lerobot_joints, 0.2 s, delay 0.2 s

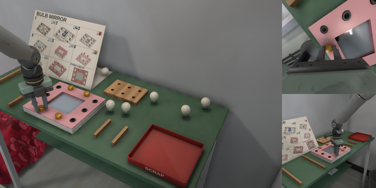R joints -53 30 -35 117 25 41 117, 448 185 46, 0 0 -100, 91 -42 0, 25. Torso joints 415. Base. Camera -82 -535 702, 72 37 -58, 48 -88 3
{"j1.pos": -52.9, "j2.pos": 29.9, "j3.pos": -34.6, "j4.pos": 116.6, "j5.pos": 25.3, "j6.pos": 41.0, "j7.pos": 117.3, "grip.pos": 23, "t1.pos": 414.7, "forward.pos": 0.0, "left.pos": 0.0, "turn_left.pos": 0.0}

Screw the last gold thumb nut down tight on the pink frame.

{"j1.pos": -61.1, "j2.pos": 33.7, "j3.pos": -45.4, "j4.pos": 116.4, "j5.pos": 34.6, "j6.pos": 44.3, "j7.pos": 156.4, "grip.pos": 35, "t1.pos": 414.8, "forward.pos": 0.0, "left.pos": 0.0, "turn_left.pos": 0.0}
